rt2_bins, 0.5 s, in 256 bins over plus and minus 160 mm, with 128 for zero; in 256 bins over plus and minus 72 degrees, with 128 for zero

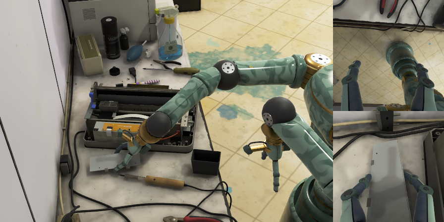R 687 -33 772, 73 0 -68, 0 -100 -1, 48, tips 0 -32 97, 0 27 97. L 330 212 926, 0 0 -100, 0 -100 0, 83, tips 0 50 96, 0 -49 97. Camera 616 927 1716, -6 -77 -63, -99 11 -4

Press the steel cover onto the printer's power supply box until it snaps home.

0 116 98 200 130 128 125 153 128 128 128 128 128 128 128 128 128 128 128 128 0 128 128 128 128 128 128
